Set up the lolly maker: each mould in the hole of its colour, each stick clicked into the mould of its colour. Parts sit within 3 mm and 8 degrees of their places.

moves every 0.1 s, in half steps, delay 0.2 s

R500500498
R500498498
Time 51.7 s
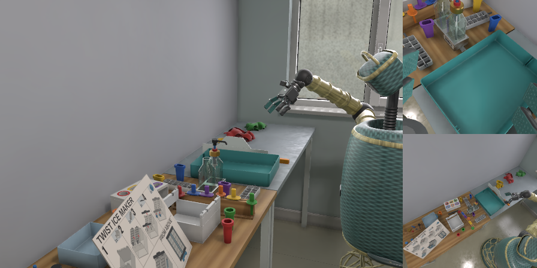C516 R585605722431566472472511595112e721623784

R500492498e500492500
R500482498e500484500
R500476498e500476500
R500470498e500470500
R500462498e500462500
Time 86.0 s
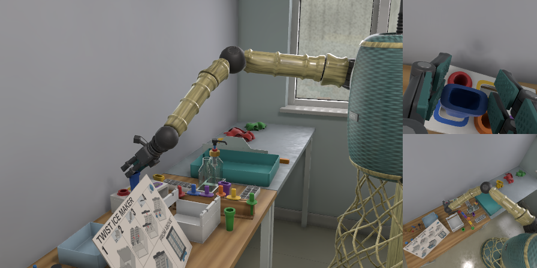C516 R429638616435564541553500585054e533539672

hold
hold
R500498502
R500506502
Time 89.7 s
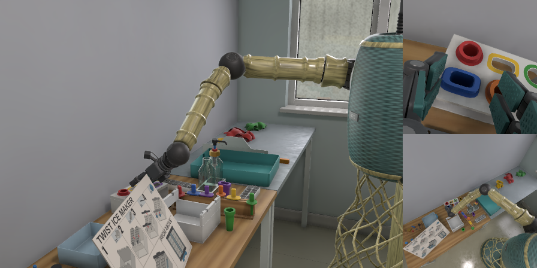C516 R443650612431563535546500589059e533542674

R597474466500484502500
R597474466502484502500
R597474464502482502500
R597474464500482502500
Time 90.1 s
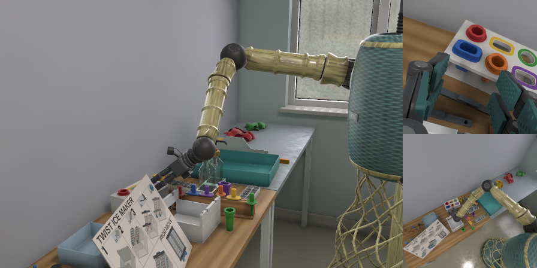C516 R464645605426562527534501594059e535534679

R597476466500484502500
R597478466500484504500
R598484464500484504500e502476484
R598496464502482502500e499488476
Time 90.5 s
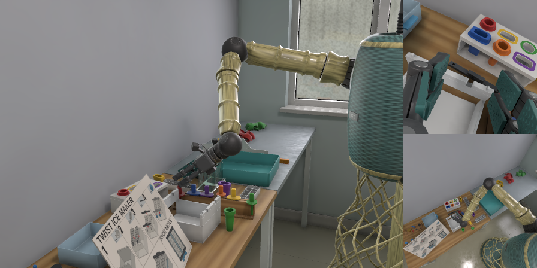C516 R485639597422560517522501598058e536528680

R598508464502482502500
R597524466500484502500
R593536469500484502500
R587546470502484502500
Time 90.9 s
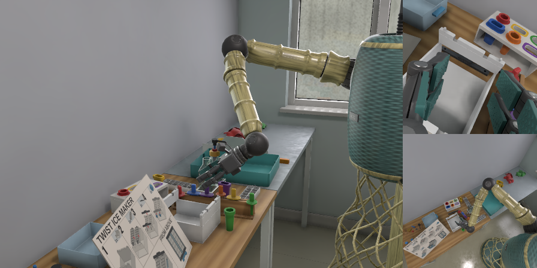C516 R507640590419558507509501600059e535528675

R581550470502486502500e486546447
R568548476500490502500e488546449
R552544482500492502500
R537532488500492500500
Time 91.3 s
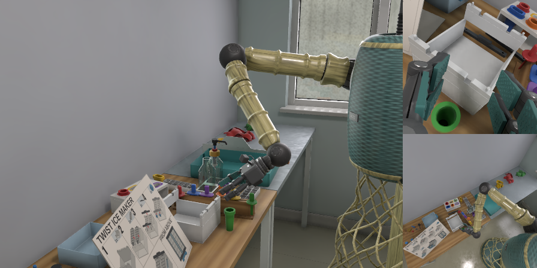C516 R524650584418557499499500600059e532538665

R523520491
R511510495500498500500
hold
hold
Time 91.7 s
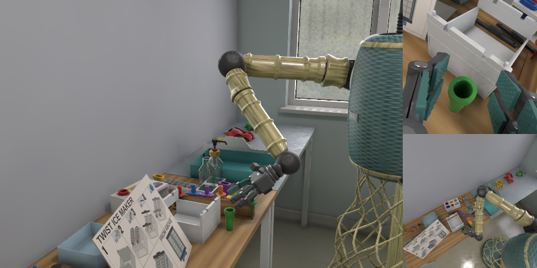C516 R530656582417556496495500600058e531543661

hold
hold
hold
R500500502
hold
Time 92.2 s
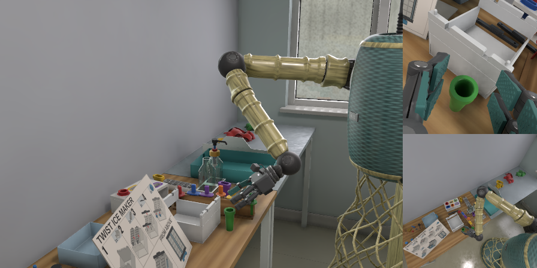C516 R529656582417556496495500600059e531543661

hold
hold
R492508497
R481516496
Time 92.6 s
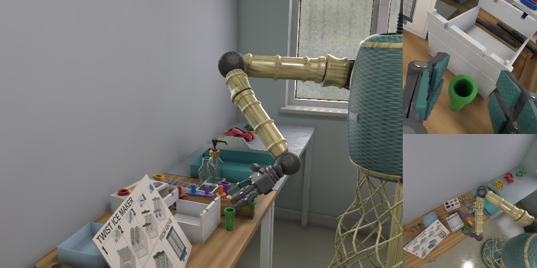C516 R529656582417556496495500600059e531543661

R477522497
R478522499
R484518500
R490512499
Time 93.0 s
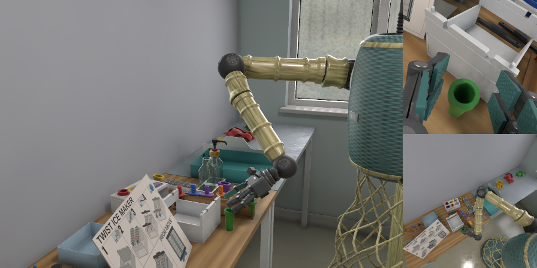C516 R525660582417556496495500600059e531545661

R494506499
hold
hold
R502498500500500500476
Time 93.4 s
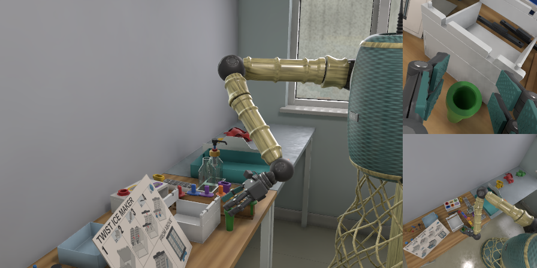C516 R523662582417556496495500600059e531547662

hold
hold
hold
hold
hold
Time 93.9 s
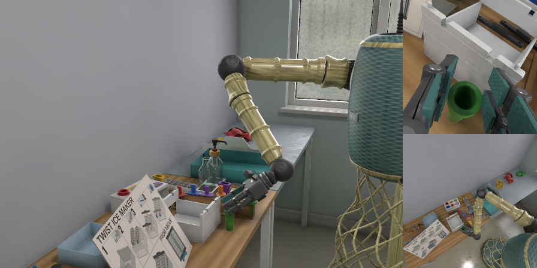C516 R523662582417556496495500600039e531546662

R500480500
R500456500e504462504
R500430498
R502414498
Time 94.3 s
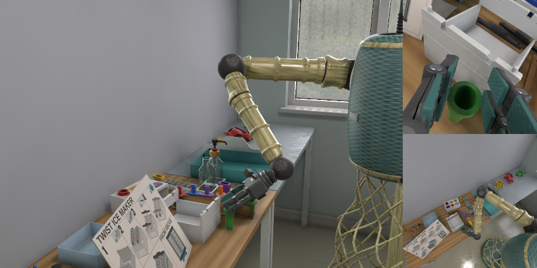C516 R523657582417556496495500600039e531542662

R498402502
R495396507e520416534
R480400516500504500500e525416539
R465410526500506500500e528424553
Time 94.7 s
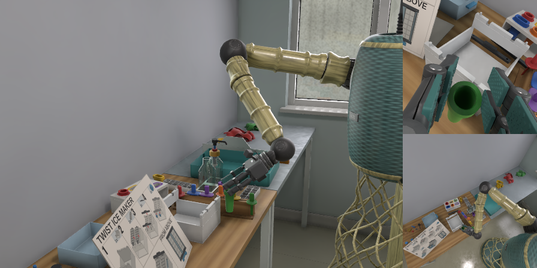C516 R523637582418556496495500600039e534526669

R447428543500508500500
R432446552500510502500
R423464561500512502500
R419478564500514500500
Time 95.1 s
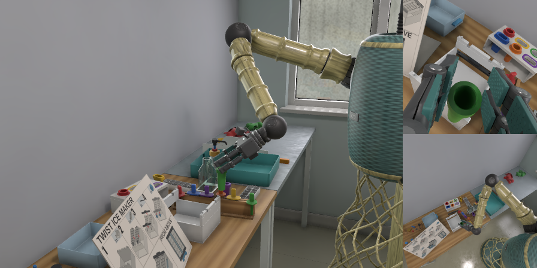C516 R512621591417556501501500600039e541513682

R417488566500514500500
R419496568500514500500
R419498566500514502500
R419498566500512502500e514500533
